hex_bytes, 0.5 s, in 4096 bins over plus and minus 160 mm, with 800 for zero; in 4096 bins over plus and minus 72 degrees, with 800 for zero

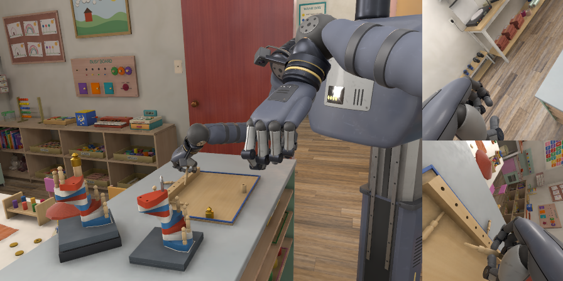R -110 438 1173, 23 85 47, -89 0 45, 2, tips 17 33 106, 19 55 108, 6 44 67, -10 41 60, -22 41 55. L 83 187 496, 0 100 0, 74 0 67, 9, tips 18 -30 106, 18 -64 107, 7 -44 74, -10 -40 66, -22 -39 59. Base. Camera 541, -1 26 96, 100 5 0

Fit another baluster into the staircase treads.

7EC99881B7FC5FF7EEFE6800800800800800800800800800800800800800800800800800800800800800E6E800800800800800800800800800800800800800800800800800800
